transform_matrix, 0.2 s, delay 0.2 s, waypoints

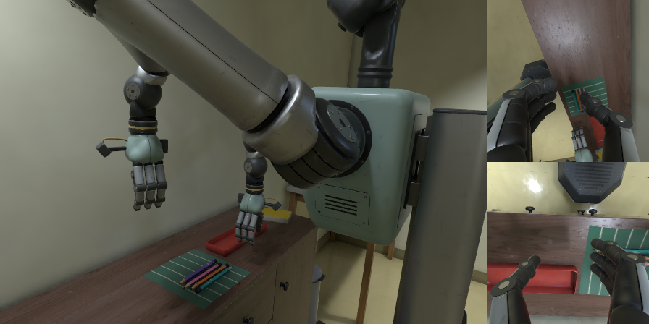R 418 -164 906, -1 -1 -100, -14 99 0, 80, tips 0 -54 146, 23 44 147, 0 44 147, -23 44 147. L 456 243 1120, 0 0 -100, 94 -35 0, 36, tips 0 28 145, 23 -26 147, 0 -26 147, -23 -26 147. Base. Camera -110 682 1359, 55 -81 -21, -82 -57 5
right matrix: -0.990 -0.141 -0.011 0.418 -0.141 0.990 -0.005 -0.164 0.012 -0.003 -1.000 0.906; gripper: 0.080; thumb: 0.000 -0.054 0.146; index: 0.023 0.044 0.147; middle: 0.000 0.044 0.147; ring: -0.023 0.044 0.147
left matrix: 0.346 0.938 -0.001 0.456 0.938 -0.346 0.001 0.243 0.000 -0.001 -1.000 1.120; gripper: 0.036; thumb: 0.000 0.028 0.145; index: 0.023 -0.026 0.147; middle: 0.000 -0.026 0.147; ring: -0.023 -0.026 0.147
base: 0.000 0.000 0.000

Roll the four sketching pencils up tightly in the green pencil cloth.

right matrix: -0.997 -0.075 -0.009 0.415 -0.075 0.997 -0.001 -0.150 0.009 -0.001 -1.000 0.898; gripper: 0.050; thumb: 0.000 -0.039 0.145; index: 0.023 0.030 0.147; middle: 0.000 0.028 0.147; ring: -0.023 0.029 0.147
left matrix: -0.238 0.971 0.005 0.445 0.971 0.238 -0.002 0.222 -0.003 0.004 -1.000 1.057; gripper: 0.037
base: 0.000 0.001 -0.001
